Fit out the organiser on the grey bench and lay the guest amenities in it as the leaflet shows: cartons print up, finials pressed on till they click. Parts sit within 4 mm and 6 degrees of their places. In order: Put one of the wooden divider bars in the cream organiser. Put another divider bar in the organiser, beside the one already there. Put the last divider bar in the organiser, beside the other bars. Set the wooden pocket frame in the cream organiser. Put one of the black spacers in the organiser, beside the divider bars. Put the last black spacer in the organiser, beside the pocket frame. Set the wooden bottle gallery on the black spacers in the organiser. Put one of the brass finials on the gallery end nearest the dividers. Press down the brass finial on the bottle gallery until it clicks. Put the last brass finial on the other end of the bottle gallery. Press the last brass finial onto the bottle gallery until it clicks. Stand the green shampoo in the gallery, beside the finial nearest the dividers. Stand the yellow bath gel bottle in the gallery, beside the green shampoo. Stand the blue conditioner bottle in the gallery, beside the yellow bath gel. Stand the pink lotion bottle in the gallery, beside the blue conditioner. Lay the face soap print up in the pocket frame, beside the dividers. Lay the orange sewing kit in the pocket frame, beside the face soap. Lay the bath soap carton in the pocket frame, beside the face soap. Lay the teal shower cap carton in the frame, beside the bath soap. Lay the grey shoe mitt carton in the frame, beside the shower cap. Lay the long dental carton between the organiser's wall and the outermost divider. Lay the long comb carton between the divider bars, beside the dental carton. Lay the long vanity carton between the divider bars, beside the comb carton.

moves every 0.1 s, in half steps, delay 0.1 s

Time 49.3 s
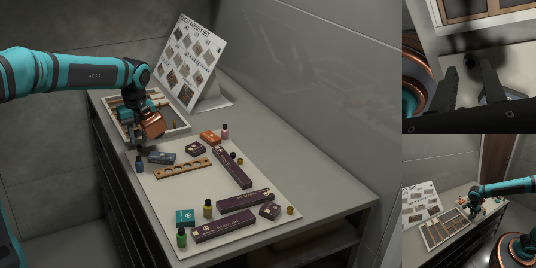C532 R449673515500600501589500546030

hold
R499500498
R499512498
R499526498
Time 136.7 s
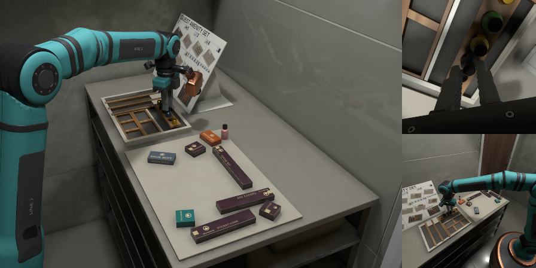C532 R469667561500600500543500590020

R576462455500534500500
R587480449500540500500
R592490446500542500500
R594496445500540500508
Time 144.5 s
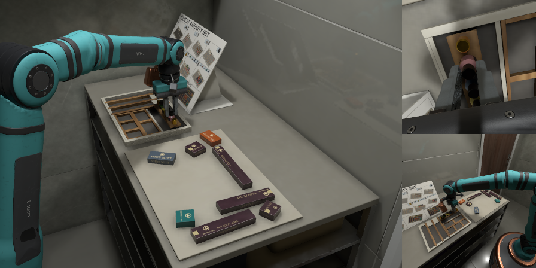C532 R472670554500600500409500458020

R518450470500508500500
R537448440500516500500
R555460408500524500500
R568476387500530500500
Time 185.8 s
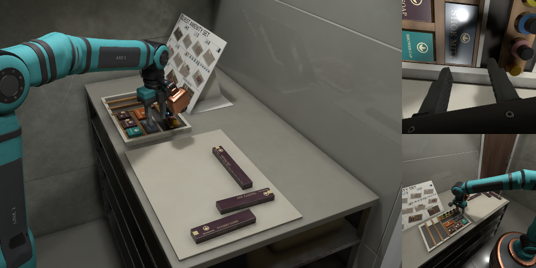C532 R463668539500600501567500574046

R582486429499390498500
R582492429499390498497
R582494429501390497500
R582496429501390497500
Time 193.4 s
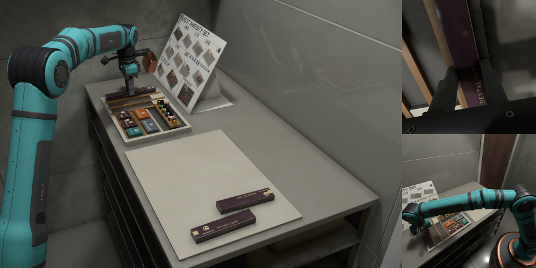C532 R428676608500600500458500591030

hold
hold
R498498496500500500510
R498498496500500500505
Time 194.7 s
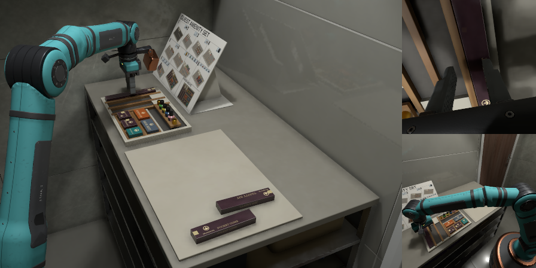C532 R431671603500600500458500591035

R553478383
R556486375
R560492369
R561494366
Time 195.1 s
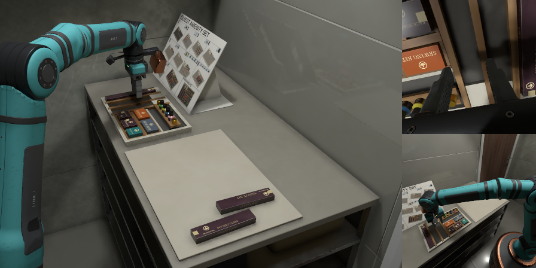C532 R440666583500600500458500591043

R562496363
R564496362
R564496362
R564496362
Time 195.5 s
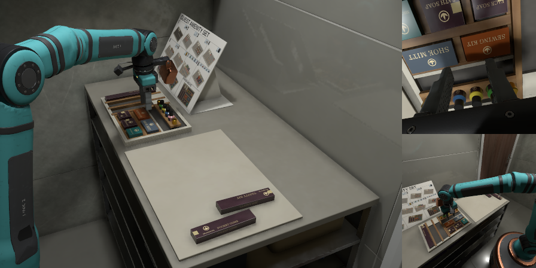C532 R450666562500600500458499591043

R564496362
R564496362
R564496362
R564498362499498498500
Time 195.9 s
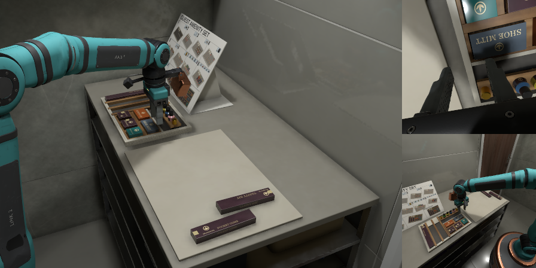C532 R463666534499600501458499591043

R564498362
R564498362
R564496362
R564496362
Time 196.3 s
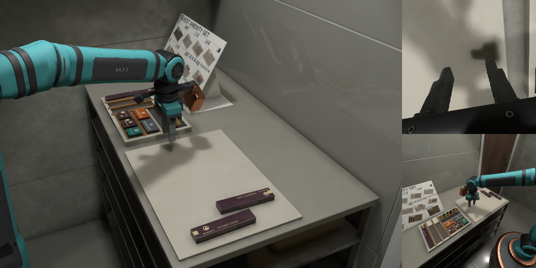C532 R475666509500600501457499590043

R563496361
R564496362
R564498362
R566498362
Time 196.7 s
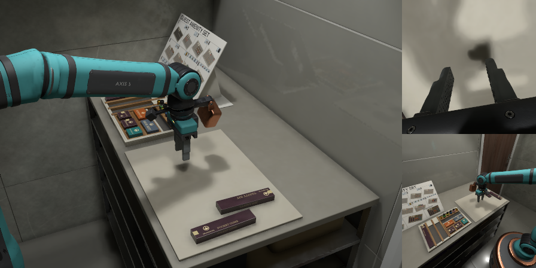C532 R486666484500600501457499590043

R566498362
R566496362
R564498362
R564502362
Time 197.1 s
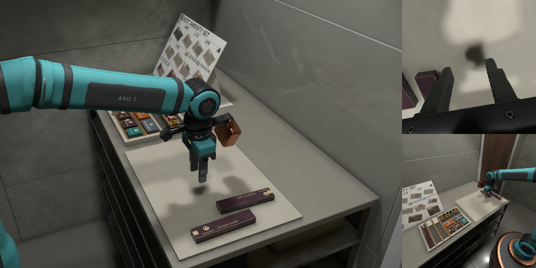C532 R498666459500600501457499590043

R562510368
R559516380
R544522411
R528524444
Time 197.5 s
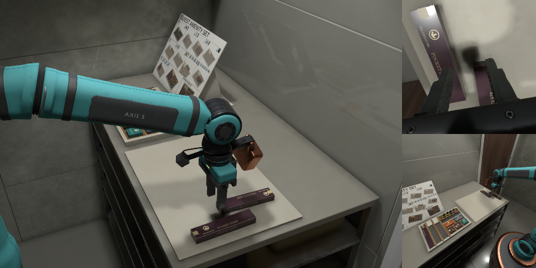C532 R509668435500600501457499590043

R512516473
hold
hold
hold
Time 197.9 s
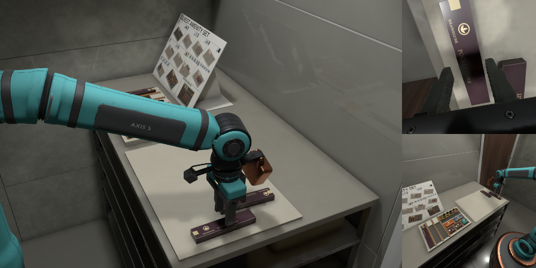C532 R513671428500600501457499590043

hold
hold
R499498503
hold
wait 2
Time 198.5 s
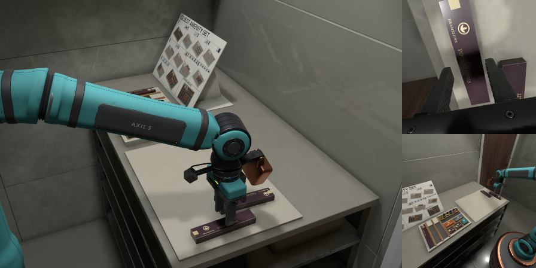C532 R513671428500600500457500590043

R498512501
R498524501
R498534501
R498532501
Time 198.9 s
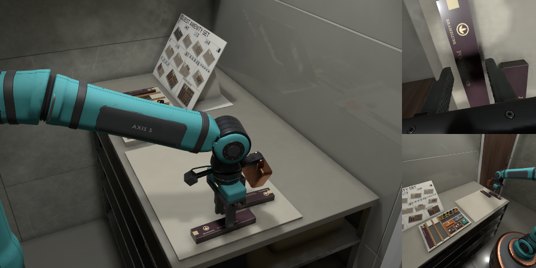C532 R513673428500600500457500590043

R498522501
R498512501500498500496
hold
R497500499500500500496
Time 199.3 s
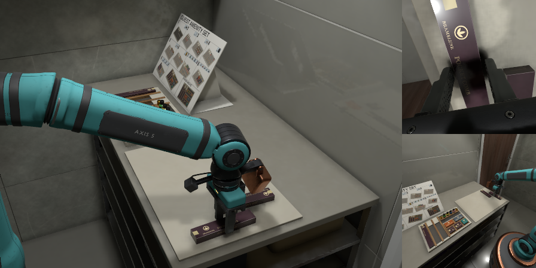C532 R513678429500600500457500590039

R497498499500500500496
hold
R498498501500500500496
hold
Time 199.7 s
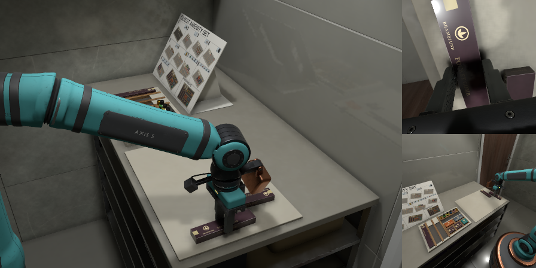C532 R513679429500600500457500590035

R500498500500500500496
R499494498
R497482499
R496464502
R491442515499492498500
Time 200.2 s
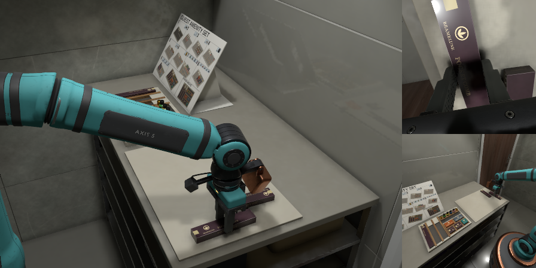C532 R513678428500600500457500590034

R485430531499484498500
R471430554500470500500
R459442575501460502500
R451456596501448502500
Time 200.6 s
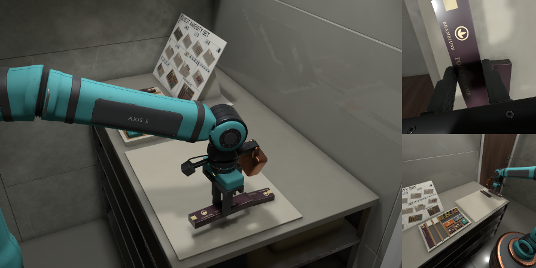C532 R510667433500600500449501586034

R443472608502442499500
R437484620502436499500
R434492628503432501500
R431496631501430502500
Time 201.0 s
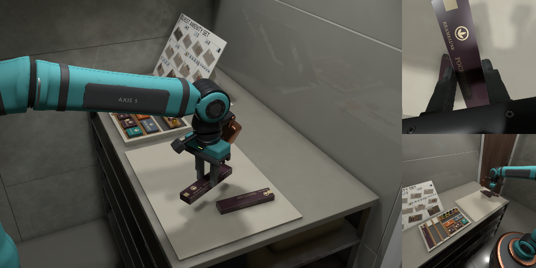C532 R501661452501600499422501563034

R432498633501428502500
R430498634501428502500
R430498634503428501500
R430500634503428501500
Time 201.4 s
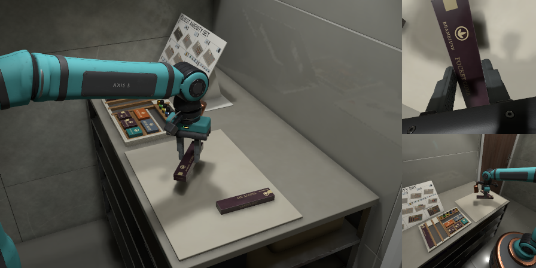C532 R489660476501600499403501522034

R432500633503428501500
R432500633501428502500
R432498633501428502500
R430500634501428502500
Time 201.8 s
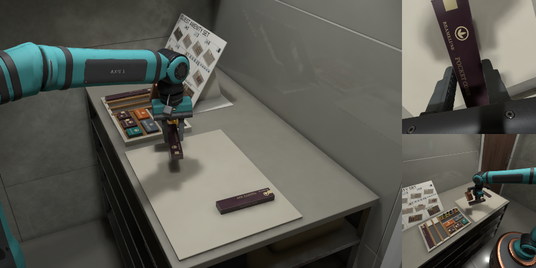C532 R477660501501600499403501477034

R430498634501428502500
R432500633501428502500
R432500633501428502500
R432498633503428501500
